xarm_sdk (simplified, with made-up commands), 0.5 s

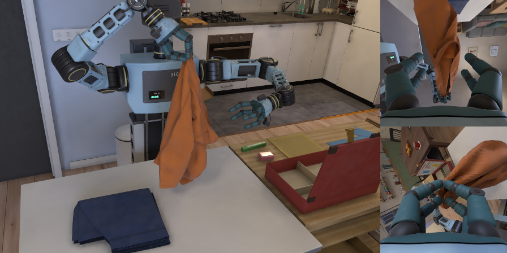R 418 -24 1369, 38 59 -71, -39 -59 -70, 0, tips 19 -8 128, 19 7 127, -19 8 128, -19 -8 128. L 400 208 1107, 8 -96 -27, 100 6 8, 75, tips 19 46 131, 19 -45 131, -19 -45 131, -19 45 131. Base. Camera 1398 -405 1677, -82 34 -47, 36 93 4
right.set_servo_cartesian([418.4, -24.2, 1369.0, -135.2, 0.3, -32.9])
right.set_gripper_position(0)
right.move_thumb(19.2, -8.0, 127.8)
right.move_index(18.6, 7.3, 126.9)
right.move_middle(-18.6, 8.3, 127.6)
right.move_ring(-18.6, -7.9, 128.1)
left.set_servo_cartesian([399.5, 208.0, 1106.9, 164.4, 73.5, 78.6])
left.set_gripper_position(571)
left.move_thumb(18.6, 46.0, 130.9)
left.move_index(18.6, -45.2, 131.1)
left.move_middle(-18.6, -45.2, 131.1)
left.move_ring(-18.6, 45.2, 131.1)
base.move(0.0, 0.0, 0.0)

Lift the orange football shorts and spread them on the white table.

right.set_servo_cartesian([442.0, -27.5, 1369.8, -135.2, -0.1, -39.2])
right.move_thumb(18.8, 13.9, 114.7)
right.move_index(18.6, -23.6, 104.8)
right.move_middle(-18.6, -22.9, 105.3)
right.move_ring(-18.6, 23.3, 105.0)
left.set_servo_cartesian([403.0, 173.2, 1141.5, 155.5, 72.0, 72.4])
left.set_gripper_position(449)
left.move_thumb(18.6, 36.0, 130.9)
left.move_index(18.6, -33.4, 131.1)
left.move_middle(-18.6, -33.4, 131.1)
left.move_ring(-18.6, 33.3, 131.1)
base.move(0.1, 0.0, 0.0)
